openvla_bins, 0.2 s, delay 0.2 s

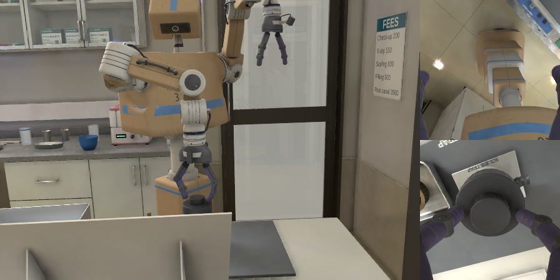R -36 154 1026, 3 98 21, 93 4 -36, 55, tips 0 -36 146, 0 36 147. L 215 -270 1265, 5 98 19, -70 17 -69, 126, tips 0 75 146, 0 -74 147. Base. Camera 496, -3 -98 -20

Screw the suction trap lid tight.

128 128 127 125 46 110 110 128 128 128 128 128 128 128 128 128 128 128 128 255 128 128 128 128 128 128 128 128 128
